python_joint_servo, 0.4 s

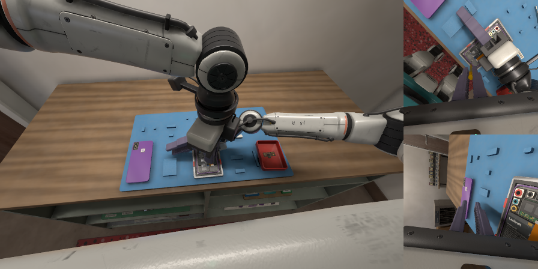R joints 63 43 -93 106 -60 23 -153, 408 51 55, 5 90 -44, -2 -44 -90, 20. L joints 110 2 -102 104 107 -75 152, 327 -59 131, 0 0 -100, 82 -57 0, 10. Torso joints 396. Base. Head -8 54. Camera 142 -10 495, 58 -8 -81, -13 -99 0
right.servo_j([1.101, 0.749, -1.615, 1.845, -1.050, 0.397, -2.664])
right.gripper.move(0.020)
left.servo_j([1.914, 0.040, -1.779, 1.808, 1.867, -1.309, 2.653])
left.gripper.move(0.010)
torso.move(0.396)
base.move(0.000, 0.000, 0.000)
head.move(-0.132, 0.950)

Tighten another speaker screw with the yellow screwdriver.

left.servo_j([1.888, 0.045, -1.759, 1.808, 1.845, -1.333, 2.442])
left.gripper.move(0.000)
head.move(-0.134, 0.949)
